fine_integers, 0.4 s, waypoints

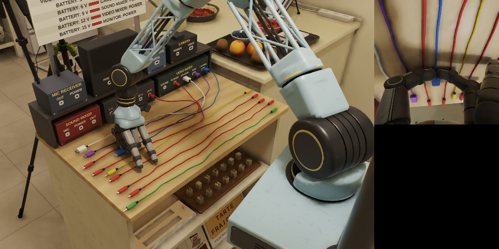R 702 8 4, -5 18 -98, -98 20 9, 0, tips 0 -14 157, 30 119 162, 0 9 160, -30 119 162. Camera -56 687 832, 48 -66 -59, -81 -59 0
70158,830,421,-19230,23763,2703,0,0,-1397,15688,3034,11863,16237,0,865,16029,-3034,11915,16163

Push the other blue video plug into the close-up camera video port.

69962,636,2254,-19163,23804,2711,0,0,-1108,15615,3034,10960,16880,0,346,15794,-3034,10671,16991
